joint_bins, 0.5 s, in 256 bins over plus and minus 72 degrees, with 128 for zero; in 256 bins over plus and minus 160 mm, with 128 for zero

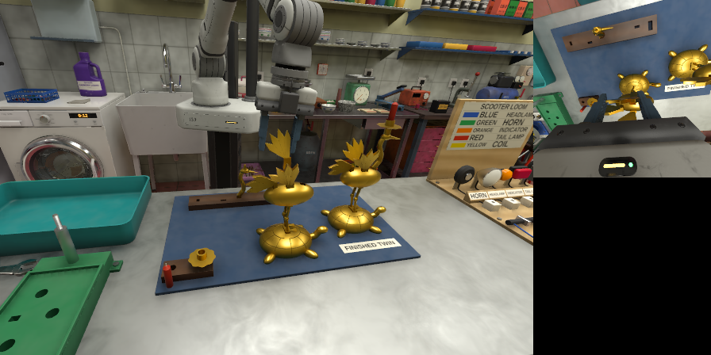R joints -31 45 76 -6 60 21, 616 318 230, 2 -9 -100, -23 97 -9, 54. Torso joints 587. Camera 1118 340 408, -89 -7 -45, -11 99 5

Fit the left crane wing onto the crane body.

130 135 115 128 134 126 103 128
